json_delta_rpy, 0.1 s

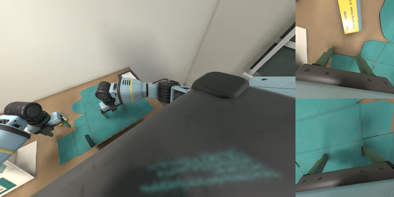R 506 -58 15, 0 0 -100, -3 -100 0, 110. L 562 240 44, 1 5 -100, -3 -100 -5, 75. Base. Camera 125 -43 585, 48 -35 -80, -59 -81 0

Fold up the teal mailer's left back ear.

{"left": {"position": {"x": 0.0, "y": -0.1, "z": -2.1}}}
